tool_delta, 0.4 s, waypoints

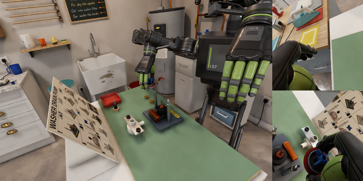R 23 318 605, 1 100 -2, -55 -1 -83, 42, tips 15 18 124, 24 78 125, 6 72 125, -10 42 56, -22 42 51. L 220 192 317, 0 100 0, 65 0 76, 96, tips 15 12 123, 21 -106 124, 4 -106 125, -13 -107 122, -28 -104 102. Base. Camera 496, -6 49 87, 99 12 0

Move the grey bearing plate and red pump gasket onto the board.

R434489525500500500486t501509499i499496500m500497499r500500500l501500500 L500500500500500500500 B501500500
